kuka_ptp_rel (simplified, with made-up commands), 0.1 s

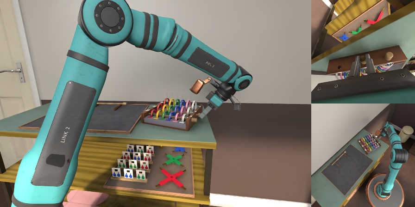R joints 71 20 94 30 89 -132, 388 -615 40, 35 49 -80, -81 59 0, 16. Camera -340 -292 314, 95 -13 -27, -14 -99 -3

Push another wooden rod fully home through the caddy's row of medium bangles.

PTP_REL {A1 -0.16, A2 -0.06, A3 0.08, A4 0.07, A5 -0.09, A6 0.12}
GRIP(0.4)
